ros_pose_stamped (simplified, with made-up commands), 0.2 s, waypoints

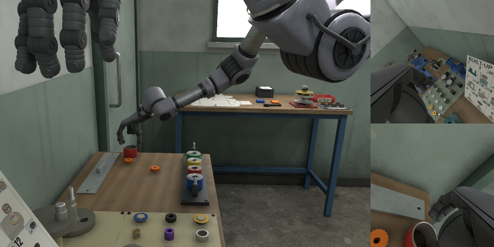R 362 -667 58, 2 -3 -100, 59 -81 3, 63, tips 15 8 124, 24 86 125, 5 87 125, -11 40 66, -27 38 59. L 679 185 465, 0 0 -100, -65 -76 0, 96, tips 15 12 123, 26 -105 124, 5 -106 125, -16 -106 122, -40 -102 103. Base. Camera 731 492 484, -45 -85 -27, -88 47 2
right_pose: {position: {x: 0.3624, y: -0.6669, z: 0.0579}, orientation: {x: 0.950, y: 0.311, z: 0.006, w: 0.016}}
right_gripper: {position: 0.0633}
right_thumb: {thumb_x: 0.0149, thumb_y: 0.0078, thumb_z: 0.1244}
right_index: {index_x: 0.0240, index_y: 0.0857, index_z: 0.1252}
right_middle: {middle_x: 0.0050, middle_y: 0.0865, middle_z: 0.1250}
right_ring: {ring_x: -0.0113, ring_y: 0.0403, ring_z: 0.0657}
right_little: {little_x: -0.0271, little_y: 0.0378, little_z: 0.0592}
left_pose: {position: {x: 0.6789, y: 0.1846, z: 0.4648}, orientation: {x: -0.939, y: 0.344, z: 0.001, w: 0.002}}
left_gripper: {position: 0.0960}
left_thumb: {thumb_x: 0.0150, thumb_y: 0.0120, thumb_z: 0.1231}
left_index: {index_x: 0.0259, index_y: -0.1054, index_z: 0.1244}
left_middle: {middle_x: 0.0050, middle_y: -0.1062, middle_z: 0.1253}
left_ring: {ring_x: -0.0161, ring_y: -0.1063, ring_z: 0.1217}
left_little: {little_x: -0.0397, little_y: -0.1020, little_z: 0.1032}
base: {forward: 0.0000, left: 0.0000, turn_left: 0.000}

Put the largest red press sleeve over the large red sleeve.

right_pose: {position: {x: 0.3623, y: -0.6659, z: 0.0419}, orientation: {x: 0.949, y: 0.315, z: 0.006, w: 0.016}}
right_gripper: {position: 0.0604}
right_thumb: {thumb_x: 0.0149, thumb_y: 0.0108, thumb_z: 0.1244}
right_index: {index_x: 0.0240, index_y: 0.0837, index_z: 0.1252}
right_middle: {middle_x: 0.0050, middle_y: 0.0845, middle_z: 0.1250}
right_ring: {ring_x: -0.0115, ring_y: 0.0403, ring_z: 0.0658}
right_little: {little_x: -0.0272, little_y: 0.0379, little_z: 0.0590}
left_pose: {position: {x: 0.6791, y: 0.1845, z: 0.4649}, orientation: {x: -0.939, y: 0.345, z: 0.000, w: 0.002}}
